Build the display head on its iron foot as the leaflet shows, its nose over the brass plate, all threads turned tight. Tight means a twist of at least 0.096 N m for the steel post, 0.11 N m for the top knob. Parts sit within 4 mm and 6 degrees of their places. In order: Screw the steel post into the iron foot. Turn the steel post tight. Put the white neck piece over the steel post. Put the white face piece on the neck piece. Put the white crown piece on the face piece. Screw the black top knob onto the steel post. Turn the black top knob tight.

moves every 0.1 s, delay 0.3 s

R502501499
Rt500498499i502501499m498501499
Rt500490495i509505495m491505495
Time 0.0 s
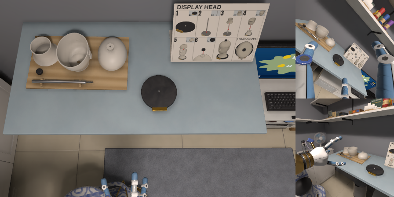C571 R483724255495508600597479507142t500418647i571541647m429541647e411708208

Rt500481488i518510489m482510489
Rt500477483i521512484m479512484
Rt500482485i516510486m484510486
Rt500491491
Rt500497497
hold
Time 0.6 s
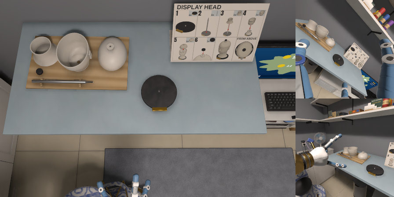C571 R483724255495508600597479507142t500396632i589551635m411551635e411708208

Rt500501500i500499500m500499500
R502498499t500507505i494496504m506496504
R502492499t500512510i489493508m511493508
R501491499t500513511i489494508m511494508
Rt500511509i490494508m510494508
Rt500511508i490494508m510494508
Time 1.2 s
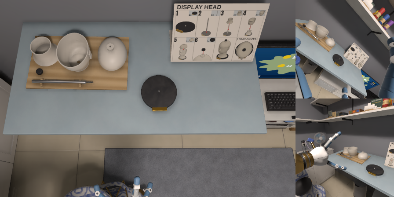C571 R483722255495508600597479507142t500397632i588551634m412551634e411708208

Rt500511507i490494507m510494507
Rt500510506i489494506m511494506
Rt500509503i490494503m510494503
R503501498t500508502i491495502m509495502
R504501498t500506500i490494500m510494500
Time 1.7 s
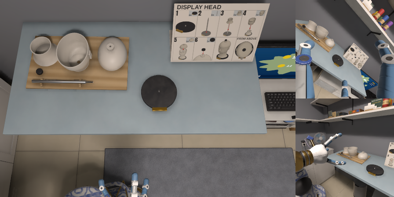C571 R483721255495508600597479507142t500414645i575543644m425543644e411708208

R504501498t500505500i490494500m510494500
Rt500506500i490494500m510494500
Rt500509500i490494500m510494500
Rt500509499i490494500m510494500
Rt500508499i490494500m510494500
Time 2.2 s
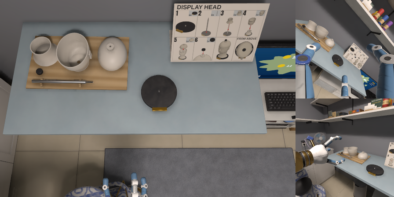C571 R483721255495508600597479507124t500426647i558534647m442534647e411708208

Rt500508500i490494500m510494500
Rt500509500i490494500m510494500
Rt500510500i490494500m510494500
Rt500510500i489494500m511494500
R502498499t500509500i489494500m511494500
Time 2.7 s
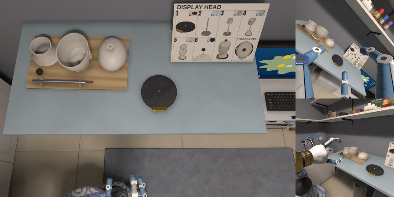C571 R483721255495508600597479507091t500439647i543525647m457525647e411708208

R502493499t500509500i489494500m511494500e484498501
R502488499t500512500i491495500m509495500e484491501
R502484498t500512500i495497500m505497500e484486500
R502479498t500512500i497498500m503498500e484485500
R502475499t500512500e483485500
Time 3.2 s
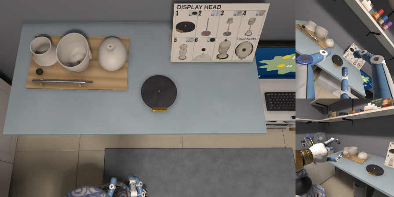C571 R483718255495508600597479507054t500457647i527515647m473515647e411705208

R502476499t500509497i487493495m513493495e483486500
R502479499t500519492i474485486m526485486e483486500
R502480499t500500501i501500500m499500500e483485500
R502480499t500496503i511506504m489506504e483485500
R502481499i515509507m485509507e483485500
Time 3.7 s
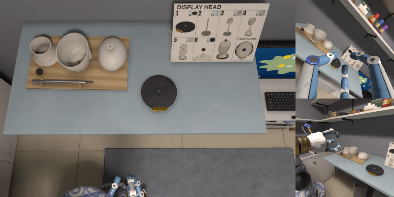C571 R483705255495508600597479507019t500477643i512507642m488507642e411694208

R502480499t500498501e483485500
R502479499e483485500
R502480498e483485500
R502480498e483485500
R502479499e483485500
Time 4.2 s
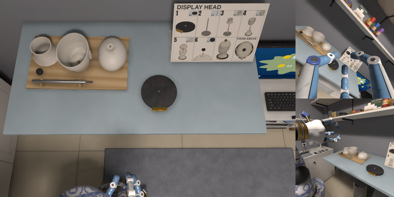C571 R483694255495508600597479507037t500473647i523513646m477513646e412682208

R502479499e482485500
R502480499e482485500
R502480499e482485500
R502479499e482485500
R502479498e482485500
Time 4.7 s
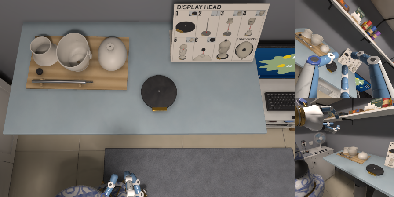C571 R483682255495508600597479507037t500473647i523513647m477513647e412671208

R502481498e482485500
R502480499e482485500
R502480499e482485500
R502482499e482485500
R503487498e482487500
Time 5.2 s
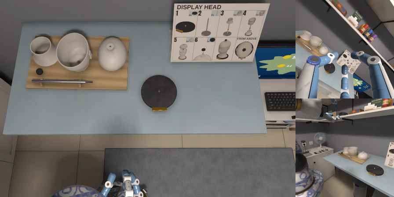C571 R483672255495508600597479507037t500473647i523513647m477513647e412662208

R503492498e482494500
R502497499
hold
hold
hold
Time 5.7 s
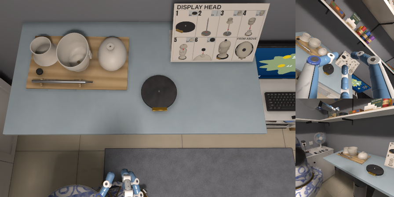C571 R484665255495508600597479507037t500473647i523513647m477513647e412651208

hold
B505499497
B512497492
B520496487
B527494482
B534492478
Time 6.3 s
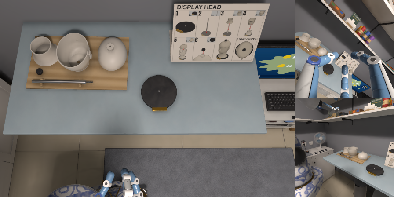C571 R484665256495508600598479506037t500473647i523513647m477513647e412651209

B539491475
B543490472
B546489470
B547489469
B546489470
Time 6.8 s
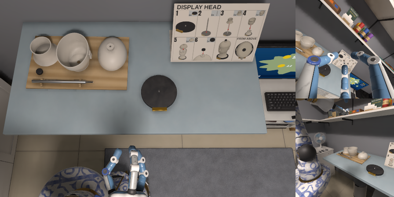C571 R489665272504508600598479498037t500473647i523513647m477513647e414651232

B544489471
B541490473
B536492477
B530494481
B523495485
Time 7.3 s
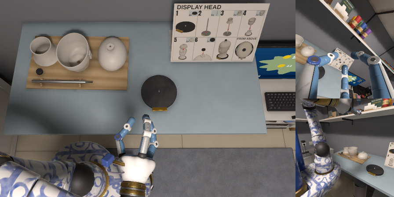C571 R497665290514508599597479488037t500473647i523513647m477513647e417651254

B515497490
hold
hold
hold
hold
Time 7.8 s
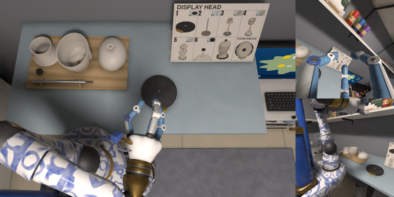C571 R502665300520508598596479482037t500473647i523513647m477513647e421651271

hold
hold
hold
hold
R502502498
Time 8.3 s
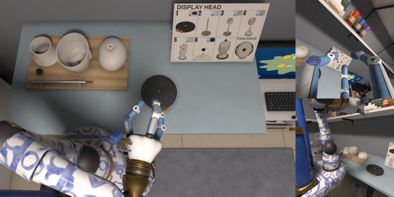C571 R502665299520508598596479482037t500473647i523513647m477513647e421651271

R503504499499500501500
R506510503497499503500
R511519508495497506500
R515529513492495509500
R517541518488493512500
R515551522484490515500
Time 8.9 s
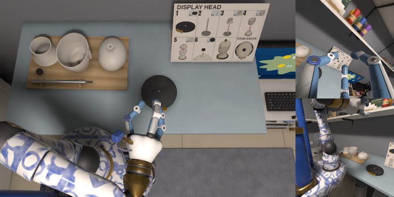C571 R502667300519510598597480483037t500473647i523513647m477513647e422651271

R512561524481488516500
R507570526478485516500
R499576526477481515500
R491579525476477513500
R483581523476474511500
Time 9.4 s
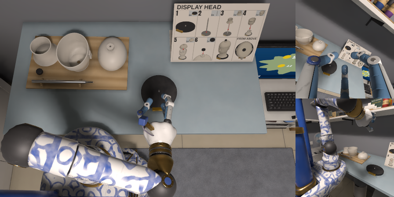C571 R509691311499535594600501501037t500473647i523513647m477513647e438648268

R475580521477470508500e546508509
R469576518480467505500e548513510
R465570516485465502500e548517514
R460565519491462500500e548523520
R459559521497462498500e547528523
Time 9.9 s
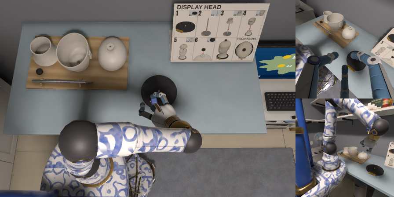C571 R499739325447565555585534541038t500473647i523513647m477513647e476652271

R457552524503463497500e543533526
R454544529510465497500e539536528
R451536534516469498500e535540530
R449527538520473500500e530542530
R448517541523477501500e525543530
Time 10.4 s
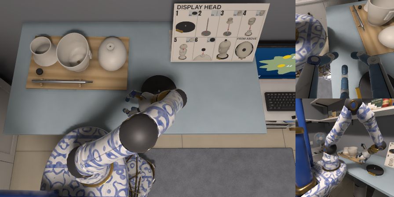C571 R476771336428569505541537584038t500473647i523513647m477513647e505671282

R447507541525482503500e519543529
R448498539525486505500e514542528
R452492537524490506500e510540527
R458487534522493507500e506537526
R465484528519496508500e503531522
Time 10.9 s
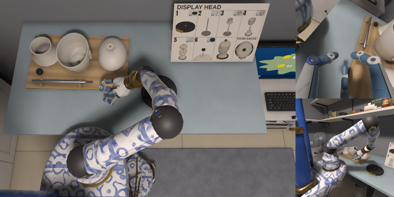C571 R450781356427568498501504600038t500473647i523513647m477513647e518690292

R471483522516498507500e500527520
R479485517513499506500e498521518
R486489512509500505500e497515516
R493494506505500503500
R498498501502500502500
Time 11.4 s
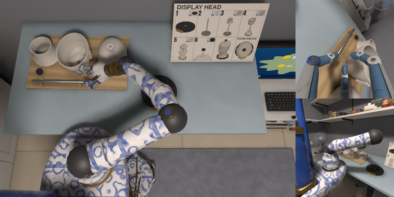C571 R428773374420558512489466594038t500473647i523513647m477513647e523710300

hold
hold
R502509499
R502518499
R502526499
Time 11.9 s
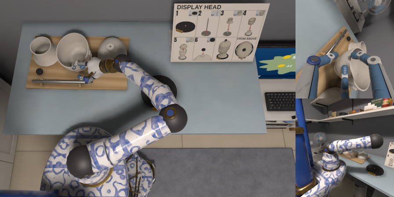C571 R423770378417553516491458590038t500473647i523513647m477513647e524715301

R501530498
R501527498
R502519499
R502510499
hold
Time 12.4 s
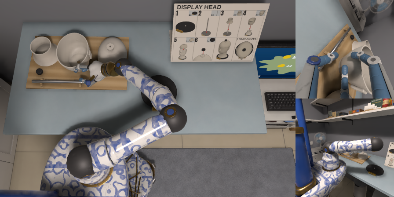C571 R423781378417553516491458590038t500473647i523513647m477513647e524723303

hold
hold
hold
hold
R501500500
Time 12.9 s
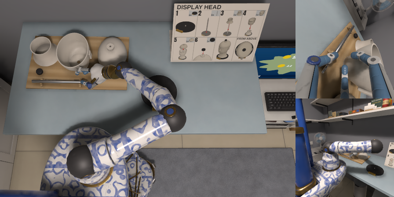C571 R424785378417553516491458590038t500473647i523513647m477513647e524724304

hold
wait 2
R502509496500501500500
R502517493
R502521493500501500500
R502521495500501500500
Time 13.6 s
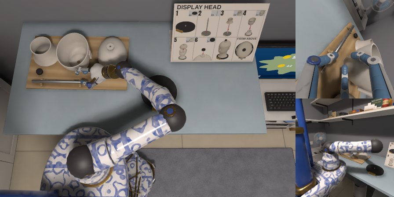C571 R423785378417553516491458590038t500473647i523513647m477513647e524724304

R502520497
R501517499t500503500i498499500m502499500
R501511499t500505500i496498500m504498500
Rt500505500
Rt500504500i496497500m504497500
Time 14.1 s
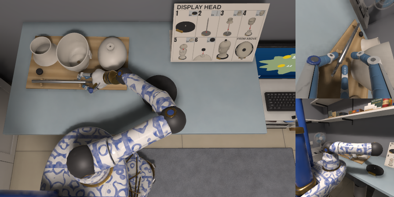C571 R424796376417553518492458590037t500473647i523513647m477513647e525730304

Rt500504500i496497500m504497500
Rt500504500i496497500m504497500
Rt500504501i495498500m504497500
Rt500504500i495498500m504497500
Rt500499500i495498500m504497500
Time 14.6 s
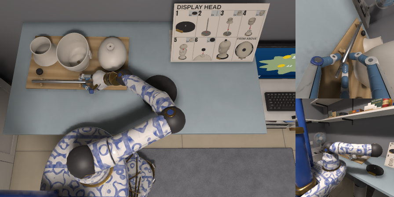C571 R424797376417553518492458590023t500481646i517510647m484510647e524731304

Ri500499500m504497500
Rt500504499i496497498m503498498
Rt500509497i491495495m508495495
Rt500512496i487493493m511494493
Rt500509496i490494494m509495494
Rm509494495
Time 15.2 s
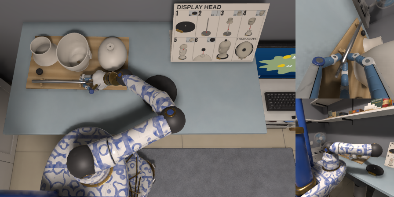C571 R424797376417553518492458590016t500483647i514508647m488507647e524731304

Ri490494494
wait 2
R501491499500499500500
R500481500500497500500
R498473500501495500500
R495468500500494500500e491483515
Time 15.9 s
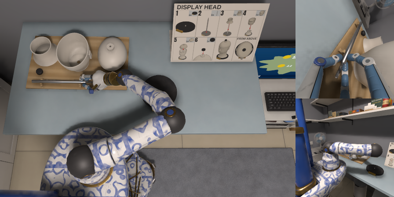C571 R424797376417553518492458590014t500485647i513508646m488507646e525730304

R491462500500494500500t500509496m509493495
R487457501500493500500t500510495i491494495m511493493
R483455501500493500500t500512495i490493495m512492493
R479457501500494499500t500512494m511492493
R474459499501496496500
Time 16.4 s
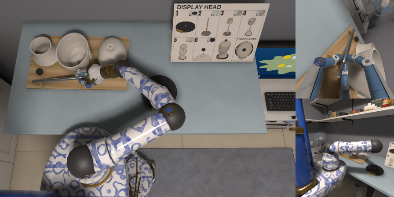C571 R420779376416554510483458589012t500485647i510507645m489507646e522719307

R471461498501498492500m510491494
R467463496502500487500
R464466495503501482500
R461470494503501479500e430432514
R460473494503501478500
